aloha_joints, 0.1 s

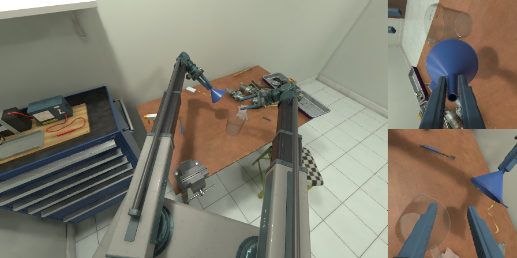R joints 6 112 170 51 -87 53, 763 -65 1000, 14 76 -63, 83 26 49, 45. L joints 11 222 234 48 -101 -6, 879 158 994, -5 -75 -66, -4 66 -75, 17. Torso joints 663. Camera 36 21 1608, 60 17 -78, 28 -96 0
[0.196, 0.222, 0.234, 0.836, -1.769, -0.096, 0.21, 0.111, 0.112, 0.170, 0.882, -1.512, 0.924, 0.56, 0.663]

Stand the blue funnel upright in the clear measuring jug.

[0.213, 0.220, 0.233, 0.998, -1.813, -0.066, 0.12, 0.136, 0.105, 0.163, 1.041, -1.504, 0.945, 0.56, 0.663]
